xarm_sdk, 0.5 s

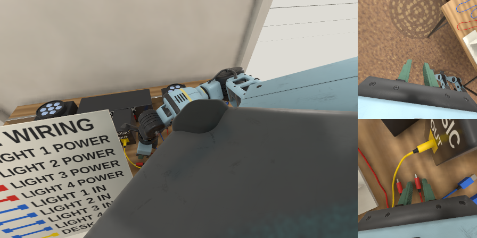R 434 -235 15, 29 19 -94, 54 -84 0, 26. L 288 570 332, 35 0 -94, -1 -100 0, 30. Base. Head -58 48. Camera 139 -67 565, 36 -57 -74, -85 -53 0
right.set_servo_cartesian([434.1, -234.8, 14.7, -180.0, -20.0, 32.8])
right.set_gripper_position(200)
left.set_servo_cartesian([287.6, 570.3, 332.3, -179.7, -20.2, -0.4])
left.set_gripper_position(234)
base.move(0.0, 0.0, 0.0)
head.move(-57.9, 48.0)

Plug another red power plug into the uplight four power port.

right.set_servo_cartesian([433.3, -235.3, 12.7, -179.9, -19.9, 32.7])
right.set_gripper_position(0)
left.set_servo_cartesian([288.0, 570.1, 332.4, -179.7, -20.2, -0.5])
base.move(0.2, -0.1, 0.0)
